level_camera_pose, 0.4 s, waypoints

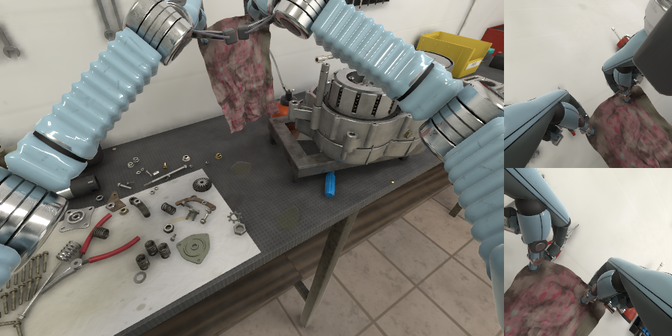R -2 145 672, -10 84 53, -29 -53 79, 0, tips 17 83 125, 18 95 128, 6 70 80, -10 65 58, -22 62 51. L -106 158 620, 11 84 54, 10 53 -84, 0, tips 17 -83 125, 18 -98 128, 5 -100 121, -11 -153 122, -21 -61 53. Head -19 41. Camera 1356, 0 66 75, 100 0 0
R500536418490584553471447579000t500500500i500500500m500500500r500500500l500500500 L473539405511584554510553416000t500500500i500500500m500500500r500500500l500500500 E500500

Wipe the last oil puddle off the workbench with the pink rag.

Rt501519491i505476490m501499497l501500500 Lt502481491i505525490m501490503
